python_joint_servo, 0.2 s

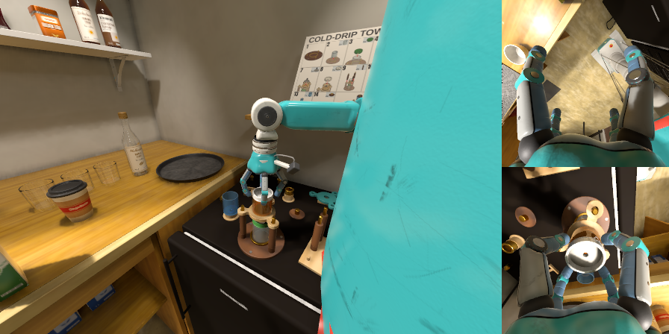R joints 0 65 -13 120 62 -92 1, 306 -432 180, 0 0 -100, 85 52 0, 64, tips 0 -38 123, 38 0 123, 0 39 123, -39 0 123. L joints 90 38 -65 86 -84 99 -23, 478 103 428, 0 0 -100, 0 -100 0, 126, tips 0 73 123, 73 0 123, 0 -73 123, -73 0 123. Torso joints 668. Base. Head -58 25. Camera 125 -78 445, 48 -77 -42, -85 -53 0
right.servo_j([-0.001, 1.139, -0.229, 2.091, 1.082, -1.601, 0.017])
right.gripper.move(0.064)
right.move_thumb(0.000, -0.038, 0.123)
right.move_index(0.038, 0.000, 0.123)
right.move_middle(0.000, 0.039, 0.123)
right.move_ring(-0.039, 0.000, 0.123)
left.servo_j([1.579, 0.662, -1.143, 1.506, -1.466, 1.726, -0.394])
left.gripper.move(0.126)
left.move_thumb(0.000, 0.073, 0.123)
left.move_index(0.073, 0.000, 0.123)
left.move_middle(0.000, -0.073, 0.123)
left.move_ring(-0.073, 0.000, 0.123)
torso.move(0.668)
base.move(0.000, 0.000, 0.000)
head.move(-1.010, 0.436)

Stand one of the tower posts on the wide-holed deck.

right.servo_j([0.001, 1.137, -0.231, 2.091, 1.081, -1.602, 0.019])
right.gripper.move(0.067)
right.move_thumb(0.000, -0.040, 0.123)
right.move_index(0.039, 0.000, 0.123)
right.move_middle(0.000, 0.040, 0.123)
right.move_ring(-0.040, 0.000, 0.123)
